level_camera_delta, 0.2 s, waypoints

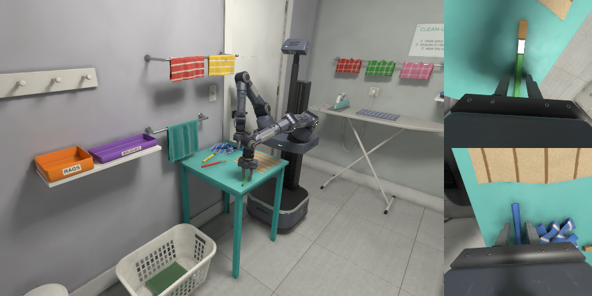R 146 776 1783, 0 100 1, -68 1 -73, 32. L 162 775 1333, 0 100 1, 92 0 -40, 35. Base. Camera 796, 0 40 92, 100 -1 0

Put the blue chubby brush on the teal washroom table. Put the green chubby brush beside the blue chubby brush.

R501506500500500500500 L501508501500500500500 B500500500
